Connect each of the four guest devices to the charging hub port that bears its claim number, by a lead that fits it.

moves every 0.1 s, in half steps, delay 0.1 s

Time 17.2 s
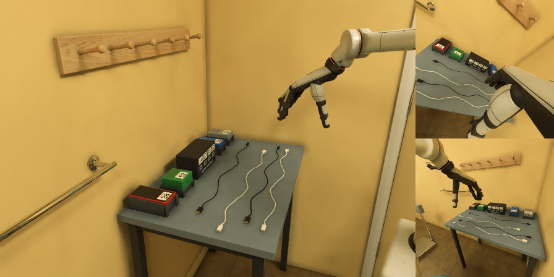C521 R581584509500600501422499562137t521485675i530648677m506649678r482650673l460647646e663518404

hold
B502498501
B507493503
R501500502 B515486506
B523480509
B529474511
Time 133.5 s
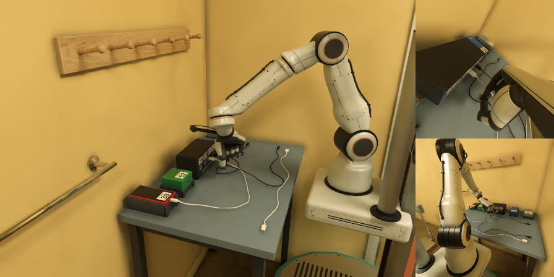C521 R513645540500600500531500595002t524550654i526582655m509564589r486560580l469560573e596524507

R461510531506510498500
R471504518t506527485r499501499
R485500507504500502500
hold
hold
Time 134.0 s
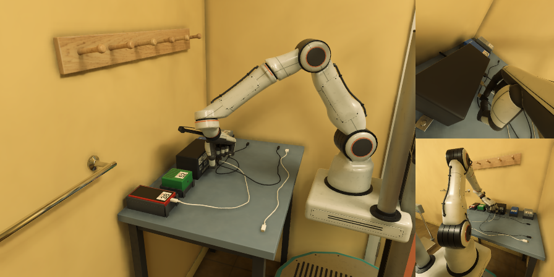C521 R505647546502600504538496593002t524550654i526582655m509564589r485561579l469560573e584530509

hold
hold
hold
R504498499
hold
hold
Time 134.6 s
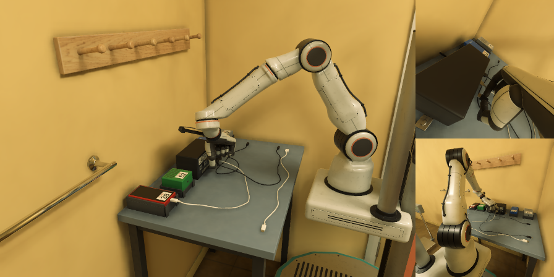C521 R505647546501600504537496593002t524550654i526582655m509564589r485561579l469560573e584529509

hold
R494496502500498500500
R485496504500494500500
R481498505500494500500
R481498505500496500500
R487496506
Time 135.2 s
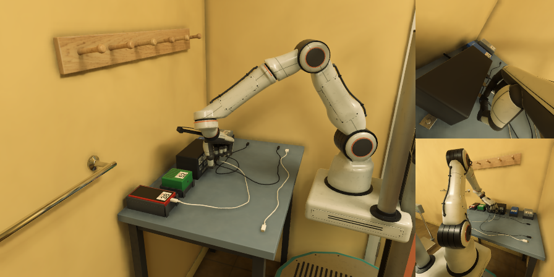C521 R502647547501600504534496594002t524550654i526582655m509564589r485561579l469560573e583530509

R491498505
R494498505
R495498504
R497500502
R497498502
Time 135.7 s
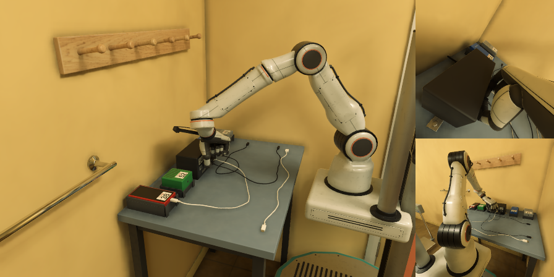C521 R499647548501600504534495594002t524550654i526582655m509564589r485561579l469560573e581532509

R497498502
R497498502
R497498502
hold
hold
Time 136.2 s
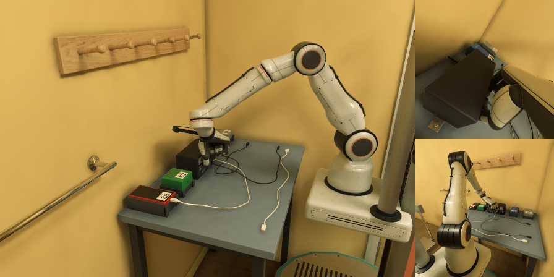C521 R498646548501600504534495594002t526550654i526583656m509564589r485561579l469560573e580532509

R497500502
hold
R495498504
R494498505500502500500
hold
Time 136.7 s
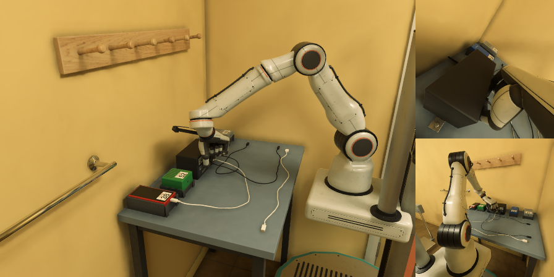C521 R498646548501600504534496594002t526550654i526583656m509564589r485561579l469560573e580532509

R492500503
hold
R491498505500502500500
hold
R489498506
